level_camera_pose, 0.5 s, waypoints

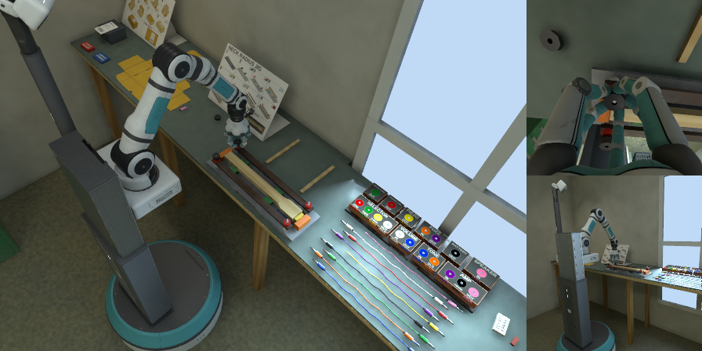R -69 1361 1271, 0 100 0, -6 0 -100, 25, tips 0 -21 145, 17 -13 145, 18 12 145, -4 20 144, -20 0 145. Base. Camera 1446, 3 78 62, 100 -3 0
R483840568500600500494500400025t500500500i500500500m500500500r500500500l500500500 B500500500

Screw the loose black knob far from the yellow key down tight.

R483840568500600500493500400026t500499500m500501500r499501500 B500501500
